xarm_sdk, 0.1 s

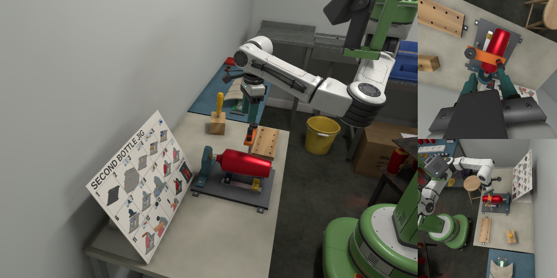R 703 232 289, 0 0 -100, -51 86 0, 49. Base. Camera 589 1135 797, 22 -79 -57, -95 -30 4
arm.set_servo_cartesian([703.0, 231.9, 288.7, -179.9, -0.1, -149.4])
arm.set_gripper_position(442)
base.move(0.0, 0.0, 0.0)

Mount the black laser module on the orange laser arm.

arm.set_servo_cartesian([715.7, 205.7, 299.3, -180.0, -0.2, -149.4])
arm.set_gripper_position(803)
